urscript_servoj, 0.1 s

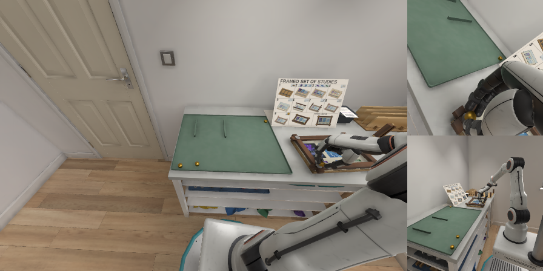R joints 55 13 99 13 88 -130, 446 -325 85, -1 1 -100, 80 59 0, 13, tips 21 48 177, 34 82 178, 9 83 179, -14 61 80, -31 59 72. Torso joints 340. Base. Camera 21 167 609, 70 10 -71, 15 -99 0
servoj([0.9629, 0.2315, 1.7274, 0.2243, 1.5310, -2.2733])
rq_move(231)
set_thumb([0.021, 0.048, 0.177])
set_index([0.034, 0.082, 0.178])
set_middle([0.009, 0.083, 0.179])
set_ring([-0.014, 0.061, 0.080])
set_little([-0.031, 0.059, 0.072])
set_torso([0.340])
set_base([0.000, 0.000, 0.0000])

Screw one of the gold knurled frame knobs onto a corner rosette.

servoj([0.9646, 0.2350, 1.7297, 0.2266, 1.5271, -2.2761])
rq_move(255)
set_thumb([0.021, 0.061, 0.174])
set_index([0.033, 0.077, 0.177])
set_middle([0.009, 0.077, 0.176])
set_ring([-0.014, 0.061, 0.079])
set_little([-0.030, 0.059, 0.073])
set_base([0.000, 0.000, 0.0001])
